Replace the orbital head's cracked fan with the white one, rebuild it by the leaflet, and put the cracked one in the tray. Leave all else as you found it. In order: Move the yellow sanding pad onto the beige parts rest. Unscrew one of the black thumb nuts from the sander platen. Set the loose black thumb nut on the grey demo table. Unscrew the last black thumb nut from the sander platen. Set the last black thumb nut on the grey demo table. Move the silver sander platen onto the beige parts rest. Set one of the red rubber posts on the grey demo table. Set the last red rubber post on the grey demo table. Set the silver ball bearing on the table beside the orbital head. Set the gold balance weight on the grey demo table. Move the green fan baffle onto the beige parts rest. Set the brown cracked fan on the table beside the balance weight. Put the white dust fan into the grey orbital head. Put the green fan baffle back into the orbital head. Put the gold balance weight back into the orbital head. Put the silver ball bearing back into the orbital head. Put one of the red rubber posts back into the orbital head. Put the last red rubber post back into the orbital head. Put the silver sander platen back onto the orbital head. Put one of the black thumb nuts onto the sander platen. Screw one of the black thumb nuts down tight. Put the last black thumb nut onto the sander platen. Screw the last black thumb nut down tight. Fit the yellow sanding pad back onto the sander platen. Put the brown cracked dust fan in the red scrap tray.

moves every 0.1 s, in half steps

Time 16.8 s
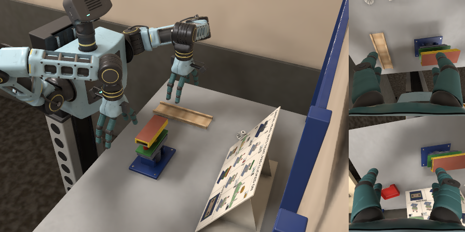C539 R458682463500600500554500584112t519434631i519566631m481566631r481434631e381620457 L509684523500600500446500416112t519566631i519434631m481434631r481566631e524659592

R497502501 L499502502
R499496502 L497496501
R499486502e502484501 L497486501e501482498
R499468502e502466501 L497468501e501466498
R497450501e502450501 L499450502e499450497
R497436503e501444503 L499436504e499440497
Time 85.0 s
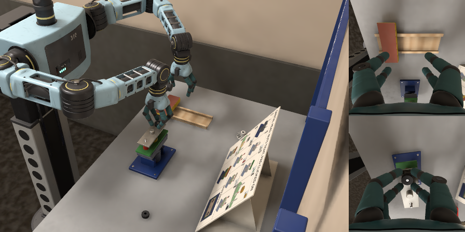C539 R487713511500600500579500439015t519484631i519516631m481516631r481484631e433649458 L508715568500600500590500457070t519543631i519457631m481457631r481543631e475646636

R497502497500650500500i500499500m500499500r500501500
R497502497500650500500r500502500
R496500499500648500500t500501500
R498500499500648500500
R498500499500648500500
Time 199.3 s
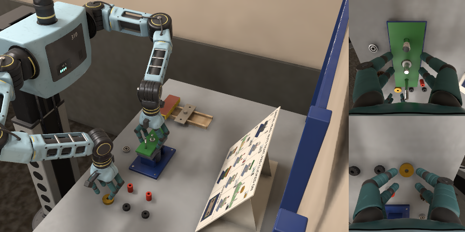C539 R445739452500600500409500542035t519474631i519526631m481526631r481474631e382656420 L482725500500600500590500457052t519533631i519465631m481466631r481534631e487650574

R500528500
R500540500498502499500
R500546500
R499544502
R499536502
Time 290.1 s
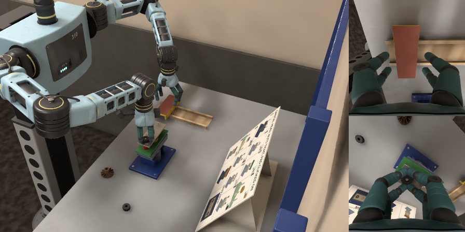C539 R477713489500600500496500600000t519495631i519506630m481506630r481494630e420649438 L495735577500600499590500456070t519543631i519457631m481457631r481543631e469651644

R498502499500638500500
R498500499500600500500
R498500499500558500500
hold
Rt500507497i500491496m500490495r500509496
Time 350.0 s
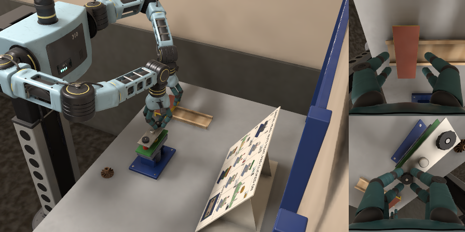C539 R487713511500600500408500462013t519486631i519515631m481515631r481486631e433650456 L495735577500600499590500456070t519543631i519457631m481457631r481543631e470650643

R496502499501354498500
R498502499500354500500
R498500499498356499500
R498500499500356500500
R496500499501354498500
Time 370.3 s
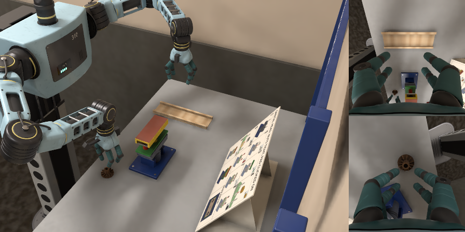C539 R443737486500600500432500574029t518478631i519523631m481522631r481477631e400661426 L508700568500600500590500457066t519541631i519459631m481459631r481541631e475641637

R501546498
R501544498
R501538498e505508504
hold
R498514499
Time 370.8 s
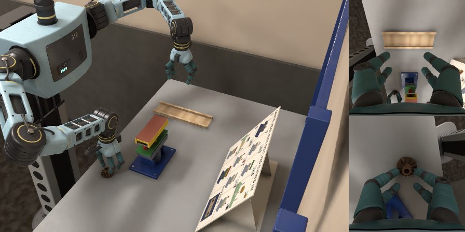C539 R443745485500600500432500573029t518478631i519523631m481522631r481477631e401664427 L508700568500600500590500457066t519541631i519459631m481459631r481541631e475641637

hold
hold
hold
Rt500506500i500495500m500495500r500505500
hold
Ri500495500m500495500
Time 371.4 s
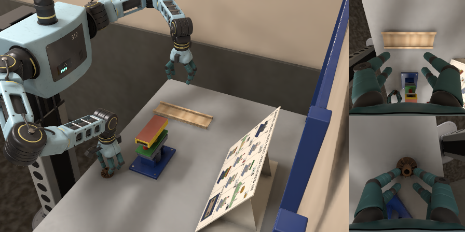C539 R443745485500600500432500573022t518481631i519520631m481519631r481480631e402664428 L508700568500600500590500457066t519541631i519459631m481459631r481541631e475641637

Rt500504500i500495500m500495500r500505500
Rt500502500i500498500m500499500r500501500
Rt500505498i500494498m500494498r500506498
R498498499i500494498
R498482499t500505498m500495498r500505498
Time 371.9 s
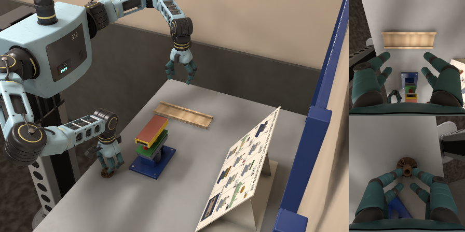C539 R443745485500600500432500573014t518486631i519516631m481513630r481486630e401664427 L508700568500600500590500457066t519541631i519459631m481459631r481541631e475641637

R498460499t500503499i500494498
R497430501500502500500r500502500
R497408501
R496394501
R496388499500500500500
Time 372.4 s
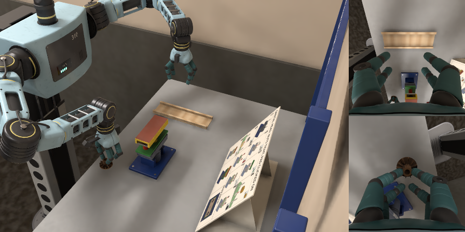C539 R443731485500600500433500574014t518486630i519516631m481511629r481489629e400658425 L508700568500600500590500457066t519541631i519459631m481459631r481541631e475641637

R496386499e492442491
R498384499
R498384499
R499388497
R501404479499498502500
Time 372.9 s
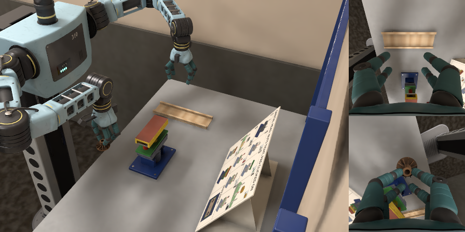C539 R443708485501600500433501574014t518486630i519516631m481511629r481489629e398648424 L508700568500600500590500457066t519541631i519459631m481459631r481541631e475641637

R504426455499496502500
R513462418500492500500
R520492391500488500500
R522512370500484500500
R523522362500484500500
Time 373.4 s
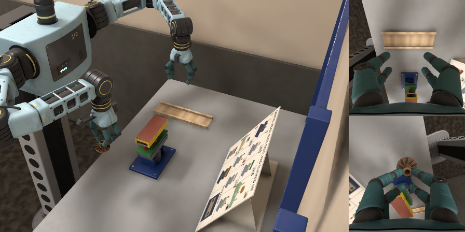C539 R447700470500600501428500570014t518486630i519516631m481511629r481489629e387645420 L508700568500600500590500457066t519541631i519459631m481459631r481541631e475641637

R522524358500484500500
R524524358498484499500
R524524358498484499500
R523526360496484499500
R523526360496486499500
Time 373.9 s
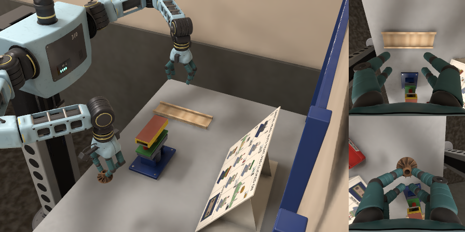C539 R452704441500600501421499561014t518486630i519516631m481511629r481489629e378648419 L508700568500600500590500457066t519541631i519459631m481459631r481541631e475641637

R523526360496486499500e504500499
R523524360498486499500
R523522362498486499500
R521520379496486499500
R516518400496488499500
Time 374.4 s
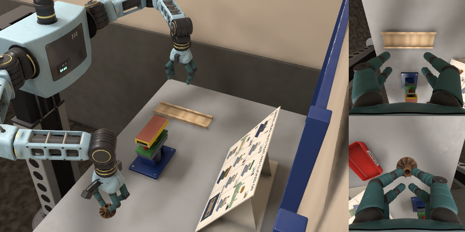C539 R457709414499600502415499553014t518486630i519516631m481511629r481489629e381648419 L508700568500600500590500457066t519541631i519459631m481459631r481541631e475640637

R510514432
R506508458
R503504480
hold
hold
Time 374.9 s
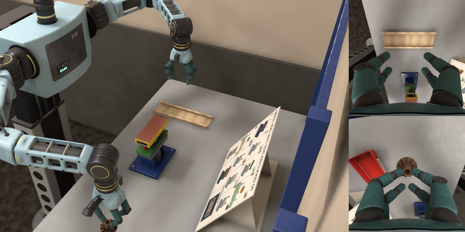C539 R459710404500600500414500550014t518486630i519516631m481511629r481489629e384649420 L508700568500600500590500457066t519541631i519459631m481459631r481541631e475640637

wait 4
R499500502
hold
hold
B503499501
B511498504
B523496508
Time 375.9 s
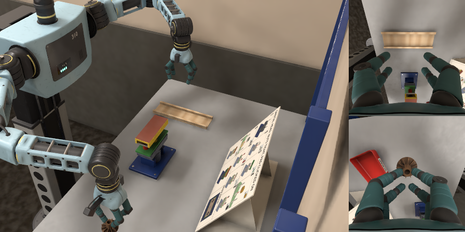C539 R461710404500600500413500550014t518486630i519516631m481511629r481489629e386649419 L508700568500600500591500457066t519541631i519459631m481459631r481541631e476640636

R504506499 B534493512
B542492515
B546491516
B546491516
B542492514
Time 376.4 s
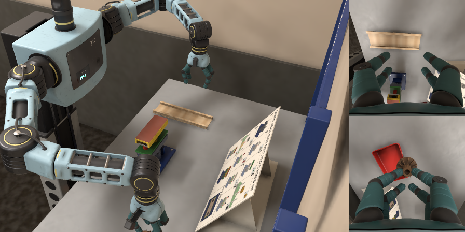C539 R488711395500600500411500545014t518486630i519516631m481511629r481489629e411649407 L527700561500600500593500462066t519541631i519459631m481459631r481541631e489640629

B534494512
B523495508
B511498504
hold
hold
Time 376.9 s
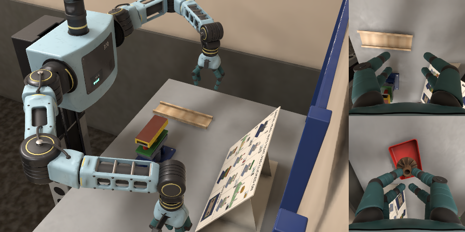C539 R500710392500600500410500543014t518486630i519516631m481511629r481489629e423649401 L535700559500600500594500465066t519541631i519459631m481459631r481541631e496640626

hold
R503504499500498500500
hold
hold
hold
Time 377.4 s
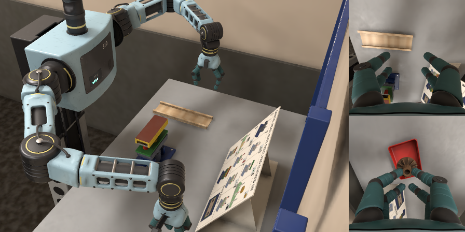C539 R500711392500600500409500542014t518486630i519516631m481511629r481489629e424649401 L535700559500600500594500465066t519541631i519459631m481459631r481541631e496640625

R495498503
hold
hold
hold
R503524505
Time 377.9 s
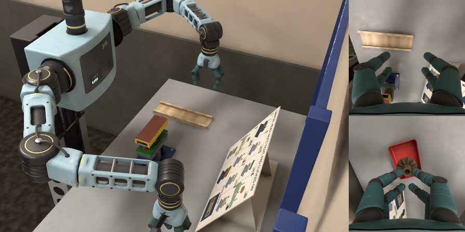C539 R500710392500600500409500542014t518486630i519516631m481511629r481489629e423649401 L534700559500600500594500465066t519541631i519459631m481459631r481541631e496640625

R504550512
R506586515
R506610515
R503622509
R500620506
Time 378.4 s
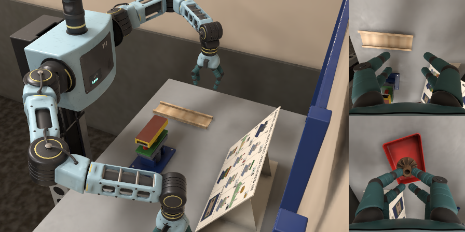C539 R501726394499600500409499542014t518486630i519516631m481511629r481489629e427655403 L534700559500600500594500465066t519541631i519459631m481459631r481541631e496640625

R499602504
R497580503
R496560501
R496548501
R497532501
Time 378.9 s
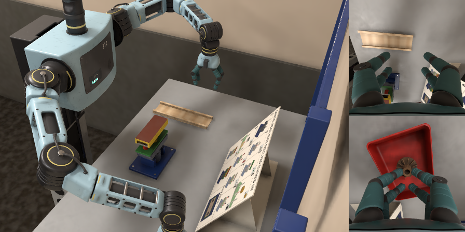C539 R501742394500600500409500542014t518486630i519516631m481511629r481489629e430661405 L534700559500600500594500465066t519541631i519459631m481459631r481541631e496640625

hold
hold
hold
hold
Rt500501500i500497499
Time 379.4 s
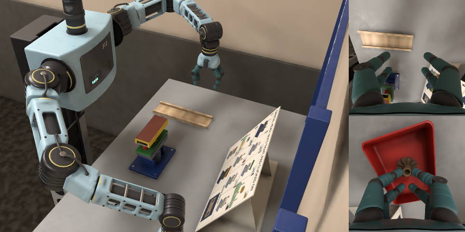C539 R501745394500600500409500542014t518486630i519516631m481511629r481489629e430662405 L534700559500600500594500465066t519541631i519459631m481459631r481541631e496640625

R500498500t500501500i500501500
Rt500498500i500502500m500502500r500498500
R499494502t500496500i500504500m500505500r500495500
R497480501t500490500i500509500m500510501r500489501
R497462501i500507500m500511501r500489501
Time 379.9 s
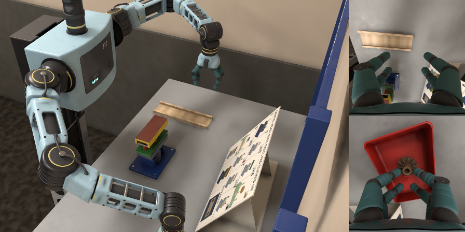C539 R501743394500600500409500542026t518479631i519522631m481517629r481483630e430661405 L534700559500600500594500465066t519541631i519459631m481459631r481541631e496640625

R498442499m500509501r500491501
R497424501m500506501r500494501
R497400501
R497380501m500502501
R497372501e486452491
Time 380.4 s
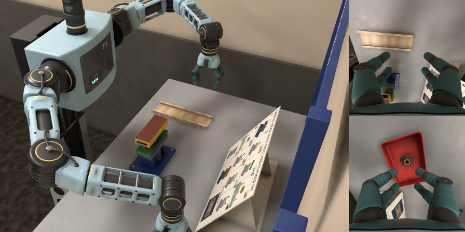C539 R501724394501600500409501542033t518475631i519525631m481524631r481476631e426655403 L534700559500600500594500465066t519541631i519459631m481459631r481541631e496640625

R497376501e494454494
R497400501
R499428502
R499460502
hold
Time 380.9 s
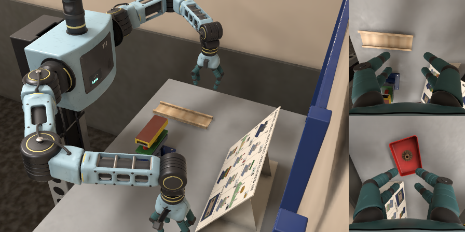C539 R501708394500600500409500542033t518475631i519525631m481525631r481475631e424649402 L534700559500600500594500465066t519541631i519459631m481459631r481541631e496640625

R497494501
hold
hold
hold
hold
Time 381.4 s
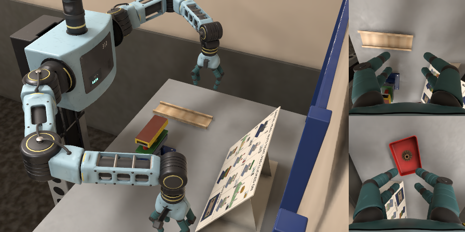C539 R501707394500600500409500542033t518475631i519525631m481525631r481475631e424648402 L534700559500600500594500465066t519541631i519459631m481459631r481541631e496640625

hold
hold
R497502501
hold
hold
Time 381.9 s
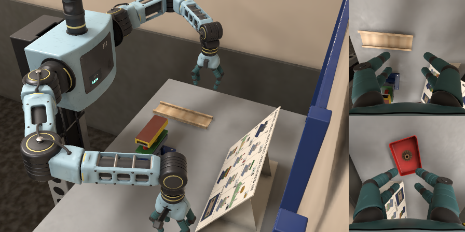C539 R501707394500600500409500542033t518475631i519525631m481525631r481475631e424648402 L534700559500600500594500465066t519541631i519459631m481459631r481541631e496640625

done
